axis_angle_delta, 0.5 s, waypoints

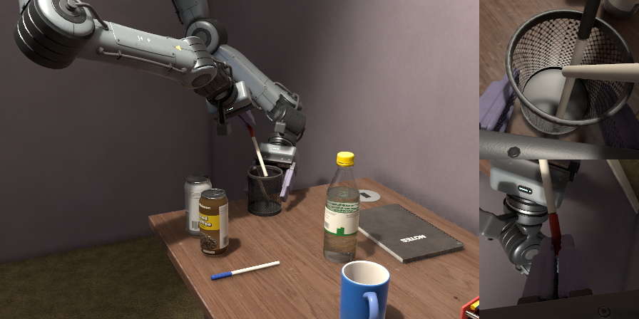R 361 49 930, 14 75 -65, -89 -19 -42, 8. L 422 12 772, -3 -77 -64, -100 4 0, 79. Base. Camera 788 -1109 1269, -34 88 -33, 93 36 0

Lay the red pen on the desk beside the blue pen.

right position: -0.4 0.3 2.8; rotation: 0.17 0.55 0.82 0.2; gripper: 0.5
left position: 0.0 0.0 0.0; gripper: 7.4
base: 0.0 0.0 0.0
